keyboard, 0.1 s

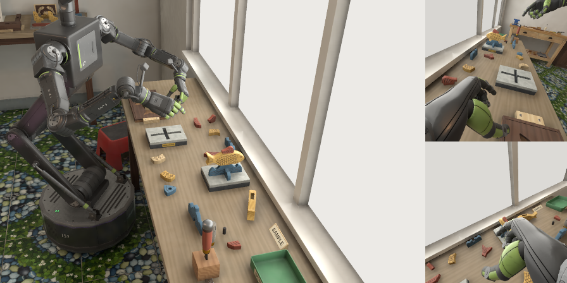R -117 827 1529, 36 69 63, 87 0 -49, 49, tips 15 3 124, 15 90 125, 6 44 74, -10 40 66, -21 39 60. L -163 1026 1954, -51 69 -51, -69 2 72, 46, tips 14 -5 125, 15 -88 125, 7 -43 74, -10 -41 65, -22 -39 60. Base. Camera 1105, 2 54 84, 100 -4 0

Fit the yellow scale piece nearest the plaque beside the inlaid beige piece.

R> x1 L> d24 r1 s12 i1 q6 x1
